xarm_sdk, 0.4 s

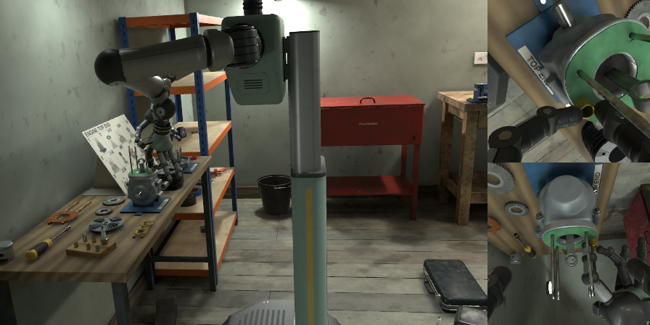R 488 -130 228, 0 71 -70, -100 0 0, 100, tips 0 -60 145, 23 102 129, 0 58 147, -23 103 129. L 430 19 154, 28 -18 -94, 78 -53 33, 10, tips 0 32 148, 23 -105 127, 0 4 137, -23 -104 128. Base. Camera -113 1534 596, 14 -95 -27, -99 -13 -5
right.set_servo_cartesian([488.4, -130.0, 227.6, 179.7, 45.4, -90.4])
right.set_gripper_position(674)
right.move_thumb(0.0, -59.8, 145.3)
right.move_index(23.0, 102.5, 129.3)
right.move_middle(0.0, 57.8, 146.9)
right.move_ring(-23.0, 102.9, 128.7)
left.set_servo_cartesian([430.5, 19.3, 154.2, 160.5, -0.4, 55.9])
left.set_gripper_position(69)
left.move_thumb(0.0, 31.8, 147.6)
left.move_index(23.0, -105.3, 126.6)
left.move_middle(0.0, 3.9, 137.1)
left.move_ring(-23.0, -103.6, 127.9)
base.move(0.0, 0.0, 0.0)

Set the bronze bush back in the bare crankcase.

right.set_servo_cartesian([488.3, -129.9, 227.7, 179.7, 45.4, -90.4])
right.set_gripper_position(675)
right.move_thumb(0.0, -59.4, 145.4)
right.move_index(23.0, 102.3, 129.2)
right.move_middle(0.0, 58.3, 146.9)
right.move_ring(-23.0, 102.5, 128.2)
left.set_servo_cartesian([423.1, 21.2, 163.9, 160.8, 0.0, 56.4])
left.set_gripper_position(0)
left.move_thumb(0.0, 28.2, 147.1)
left.move_index(23.0, -105.4, 126.5)
left.move_middle(0.0, 7.1, 135.3)
left.move_ring(-23.0, -103.1, 128.4)
base.move(0.1, 0.1, 0.0)
